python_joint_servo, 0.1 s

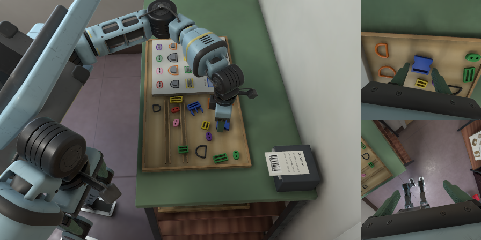R joints 161 39 -83 106 -52 110 -105, 396 -173 311, 0 0 -100, 0 -100 0, 110. L joints 133 43 -101 86 -83 85 50, 591 276 34, 0 0 -100, 14 -99 0, 57. Torso joints 294. Base. Camera 641 -337 907, -17 55 -82, 96 27 -2
right.servo_j([2.815, 0.688, -1.442, 1.845, -0.908, 1.915, -1.831])
right.gripper.move(0.110)
left.servo_j([2.322, 0.751, -1.768, 1.496, -1.448, 1.492, 0.870])
left.gripper.move(0.057)
torso.move(0.294)
base.move(0.000, 0.000, 0.000)

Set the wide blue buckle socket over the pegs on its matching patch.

left.servo_j([2.309, 0.752, -1.771, 1.497, -1.457, 1.477, 0.872])
